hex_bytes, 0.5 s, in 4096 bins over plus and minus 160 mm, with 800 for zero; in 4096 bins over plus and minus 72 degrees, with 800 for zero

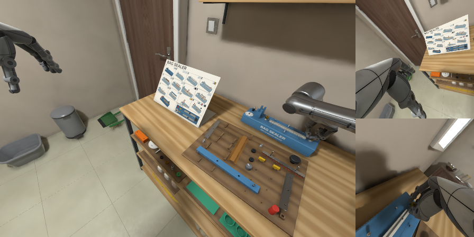R 626 484 438, 3 100 -2, 86 -4 -52, 0, tips 17 39 133, 29 62 136, 6 45 126, -11 47 60. L -374 156 355, 0 100 0, -6 0 -100, 104, tips 9 10 133, 25 -112 135, 6 -113 135, -11 -113 131. Base. Camera 570, 0 65 76, 100 0 0

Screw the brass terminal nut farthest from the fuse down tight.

7F87FE7FD7FB83430FBAB7F67CC80B7E986E8007FB93B8368007DC86D7F3802804800800800000800800800800800800800800800800800800800800800
